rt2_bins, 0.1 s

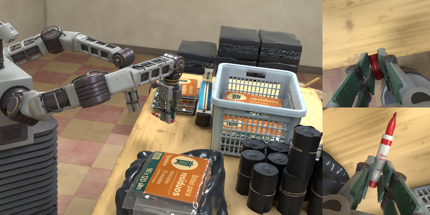R 560 -483 973, 0 0 -100, 99 17 0, 16. L 546 -257 936, 18 -17 -97, -64 -77 1, 17. Camera -542 -1803 1713, 58 72 -38, 80 -60 8

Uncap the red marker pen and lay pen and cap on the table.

0 127 117 129 128 129 113 255 136 130 124 129 130 130 255
